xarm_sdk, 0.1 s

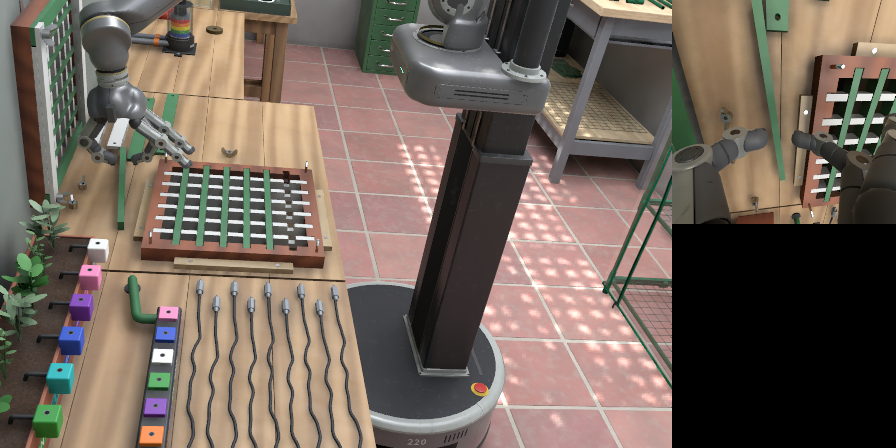R 710 123 849, -12 0 -99, -99 3 12, 28, tips 0 -31 157, 30 125 157, 0 20 160, -30 125 157. Base. Camera 512 1468 1600, -16 -83 -54, -99 10 13
arm.set_servo_cartesian([710.4, 122.7, 849.5, 173.1, -0.2, -91.5])
arm.set_gripper_position(153)
arm.move_thumb(0.0, -31.3, 157.0)
arm.move_index(30.3, 124.7, 156.8)
arm.move_middle(0.0, 19.5, 160.2)
arm.move_ring(-30.3, 124.6, 156.5)
base.move(0.0, 0.0, 0.0)

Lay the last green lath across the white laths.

arm.set_servo_cartesian([714.2, 120.9, 849.3, 173.8, 0.0, -88.5])
arm.set_gripper_position(121)
arm.move_thumb(0.0, -28.1, 157.8)
arm.move_index(30.3, 124.8, 156.7)
arm.move_middle(0.0, 16.8, 160.1)
arm.move_ring(-30.3, 124.4, 156.8)
